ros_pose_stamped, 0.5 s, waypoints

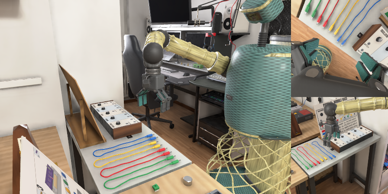R 685 214 149, -1 1 -100, 66 -75 -1, 112. Base. Camera 846 1029 471, -15 -94 -31, -99 16 -1
pose: {position: {x: 0.6847, y: 0.2139, z: 0.1489}, orientation: {x: -0.936, y: -0.352, z: 0.002, w: 0.005}}
gripper: {position: 0.1119}
base: {forward: 0.0000, left: 0.0000, turn_left: 0.000}

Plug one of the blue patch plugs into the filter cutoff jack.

pose: {position: {x: 0.7109, y: 0.1986, z: 0.1314}, orientation: {x: -0.983, y: -0.182, z: 0.000, w: -0.001}}
base: {forward: -0.0001, left: 0.0000, turn_left: 0.000}
